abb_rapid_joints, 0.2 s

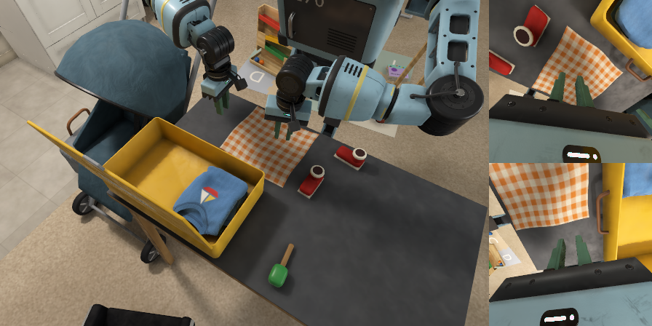R joints 100 41 -101 117 75 -76 -13, 402 -153 147, 1 4 -100, 100 2 1, 21. L joints 90 24 -88 108 -109 88 105, 402 49 149, 0 -3 -100, 35 -94 3, 21. Torso joints 459. Base. Camera 927 246 806, -48 -30 -82, -53 85 0
T_ROB_R: MoveAbsJ [100.2,40.8,-101.0,116.8,75.5,-76.0,-12.7], vmax, fine, tool0;
T_ROB_R: g_MoveTo 20.7;
T_ROB_L: MoveAbsJ [89.8,23.6,-88.4,108.1,-109.3,87.8,104.7], vmax, fine, tool0;
T_ROB_L: g_MoveTo 20.7;
Set_torso [459.5];
Set_base [0.0,0.0,0.0];

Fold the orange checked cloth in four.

T_ROB_R: MoveAbsJ [99.6,40.3,-102.1,119.3,73.8,-76.4,-9.0], vmax, fine, tool0;
T_ROB_R: g_MoveTo 22.4;
T_ROB_L: MoveAbsJ [89.6,25.3,-90.3,111.5,-110.1,87.5,97.9], vmax, fine, tool0;
T_ROB_L: g_MoveTo 22.3;
Set_base [0.1,0.1,0.0];
